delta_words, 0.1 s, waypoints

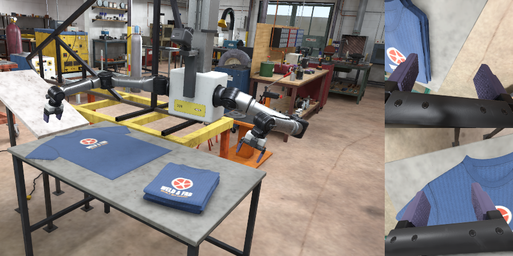R -810 612 1788, -29 94 19, 56 1 83, 70. L 305 566 1323, -27 96 5, 88 26 -39, 94. Base. Camera 762, 2 32 95, 100 -7 0

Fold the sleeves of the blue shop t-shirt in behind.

R right 0 tipaway 0 L left 30 down 40 near 20 tipaway 2 ccw 2 tipleft 14 B500500501
